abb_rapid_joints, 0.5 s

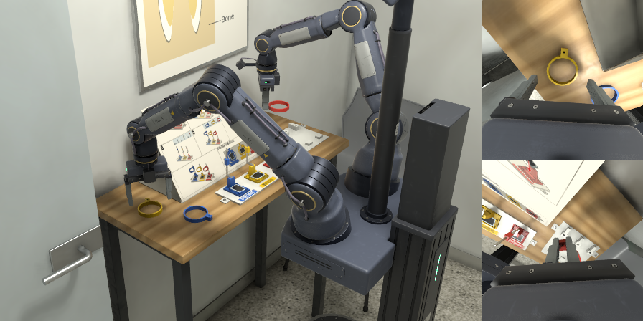R joints -9 31 -5 84 -19 67 -28, 517 -210 1013, 1 0 -100, 66 -75 1, 13. L joints 9 37 -6 84 -19 55 -37, 521 338 911, 0 0 -100, -55 -83 0, 100. Torso joints 522. Base. Camera -602 1306 1868, 55 -68 -50, -78 -63 0
T_ROB_R: MoveAbsJ [-9.3,30.8,-4.7,84.4,-19.1,67.2,-28.1], vmax, fine, tool0;
T_ROB_R: g_MoveTo 13.2;
T_ROB_L: MoveAbsJ [9.0,37.4,-6.4,84.2,-18.8,55.0,-37.2], vmax, fine, tool0;
T_ROB_L: g_MoveTo 100.2;
Set_torso [521.5];
Set_base [0.0,0.0,0.0];

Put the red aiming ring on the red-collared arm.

T_ROB_R: MoveAbsJ [-28.1,25.4,-9.5,97.5,-16.2,64.7,23.8], vmax, fine, tool0;
T_ROB_R: g_MoveTo 0.0;
T_ROB_L: MoveAbsJ [9.0,37.5,-6.4,84.1,-18.8,55.0,-37.2], vmax, fine, tool0;
Set_base [0.2,-0.2,0.0];
